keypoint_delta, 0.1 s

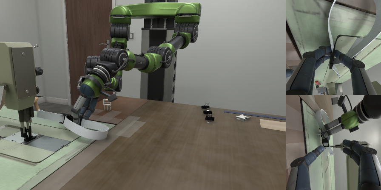R -211 196 747, -1 11 -99, 0 -99 -11, 47, tips 0 -33 145, 12 32 146, -12 32 146. L -201 245 631, -40 91 -12, -22 -22 -95, 1, tips 0 8 144, 12 -8 146, -12 -12 147. Camera 280, 1 24 97, 100 -3 0

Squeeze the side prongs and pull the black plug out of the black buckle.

R493504481507509503511500499t500500499i500500500m500500500 L514494494482495527478489519t500480489i500515492m500519492
